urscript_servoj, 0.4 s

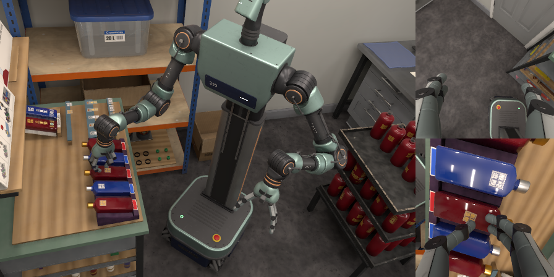R joints 16 12 95 4 -105 23, 513 -334 113, 10 -13 -99, 90 -40 14, 19, tips 0 -25 146, 12 9 146, -12 12 149. L joints -10 41 137 32 -92 119, 421 311 212, 43 0 -90, 0 -100 0, 126, tips 0 75 145, 12 -74 147, -12 -74 147. Torso joints 785. Base. Camera 1209 422 1331, -65 -29 -71, -52 85 13
servoj([0.2710, 0.2064, 1.6649, 0.0747, -1.8359, 0.4046]) # right
rq_move(217) # right
set_thumb([0.000, -0.025, 0.146]) # right
set_index([0.012, 0.009, 0.146]) # right
set_middle([-0.012, 0.012, 0.149]) # right
servoj([-0.1827, 0.7162, 2.3910, 0.5588, -1.6124, 2.0755]) # left
rq_move(0) # left
set_thumb([0.000, 0.075, 0.145]) # left
set_index([0.012, -0.074, 0.147]) # left
set_middle([-0.012, -0.074, 0.147]) # left
set_torso([0.785])
set_base([0.000, 0.000, 0.0000])

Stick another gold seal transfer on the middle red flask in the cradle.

servoj([0.2206, 0.2021, 1.7124, 0.0630, -1.7988, 0.5226]) # right
rq_move(155) # right
set_thumb([0.000, -0.034, 0.135]) # right
set_index([0.012, 0.032, 0.130]) # right
set_middle([-0.012, 0.032, 0.130]) # right
servoj([-0.1848, 0.7190, 2.3913, 0.5601, -1.6091, 2.0773]) # left
set_base([0.000, 0.000, 0.0003])
